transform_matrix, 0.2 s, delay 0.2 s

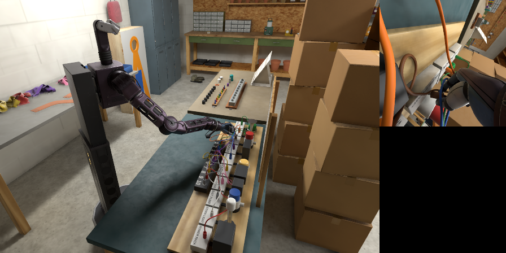R 622 -435 72, 39 -84 -37, 88 46 -13, 1, tips 9 29 105, 14 49 106, 5 38 52, -8 35 47, -18 35 43. Base. Camera -296 -1275 838, 49 71 -50, 82 -58 -2
matrix: -0.283 0.878 0.386 0.622 0.277 0.460 -0.843 -0.435 -0.918 -0.132 -0.373 0.072; gripper: 0.001; thumb: 0.009 0.029 0.105; index: 0.014 0.049 0.106; middle: 0.005 0.038 0.052; ring: -0.008 0.035 0.047; little: -0.018 0.035 0.043
base: 0.000 0.000 0.000

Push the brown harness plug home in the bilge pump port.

matrix: -0.255 0.880 0.400 0.621 0.250 0.459 -0.852 -0.435 -0.934 -0.117 -0.337 0.071; gripper: 0.000; thumb: 0.015 0.050 0.097; index: 0.017 0.028 0.097; little: -0.018 0.034 0.044
